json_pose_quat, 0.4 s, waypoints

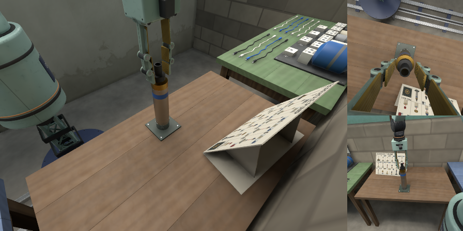R 406 -510 291, 0 0 -100, 100 8 0, 59. Camera 136 -888 584, 44 50 -74, 75 -67 0
{"arm": {"position": [0.406, -0.510, 0.291], "rotation": [0.002, 0.679, 0.734, 0.001], "gripper": 0.059}}

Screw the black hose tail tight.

{"arm": {"position": [0.406, -0.511, 0.290], "rotation": [0.002, 0.543, 0.840, 0.001]}}
